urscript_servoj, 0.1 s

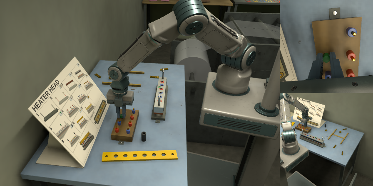R joints -58 53 -40 103 48 43 72, 511 249 47, 0 0 -100, -99 -17 0, 13. Torso joints 550. Base. Camera 162 1023 702, 27 -80 -54, -95 -32 -1
servoj([-1.0073, 0.9168, -0.6959, 1.7911, 0.8380, 0.7576, 1.2560])
rq_move(225)
set_torso([0.550])
set_base([0.000, 0.000, 0.0000])

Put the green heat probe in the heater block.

servoj([-1.0346, 0.8573, -0.7400, 1.7999, 0.7875, 0.8069, 1.2867])
rq_move(255)
